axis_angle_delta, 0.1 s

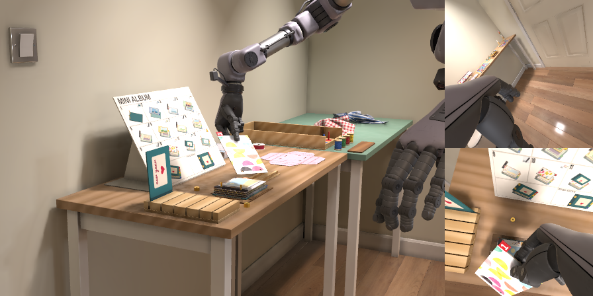R 319 -496 156, 2 75 -66, 18 -65 -74, 0, tips 15 40 124, 21 53 125, 5 52 125, -12 42 56, -28 39 51. L 593 425 239, 0 0 -100, -100 0 0, 96, tips 15 12 123, 26 -105 124, 5 -106 125, -16 -106 122, -40 -102 103. Base. Camera 1124 891 439, -47 -86 -19, -88 48 1

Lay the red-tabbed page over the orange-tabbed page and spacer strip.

right position: -2.4 -1.2 -1.7; rotation: 0.61 -0.03 -0.79 17.1; thumb: 0.1 1.2 -0.5; index: 0.0 -0.5 -0.2; middle: 0.0 -0.6 -0.3; ring: 0.0 0.0 0.0; little: 0.0 0.0 0.1
left position: 0.0 0.0 0.0
base: 0.0 0.0 0.0
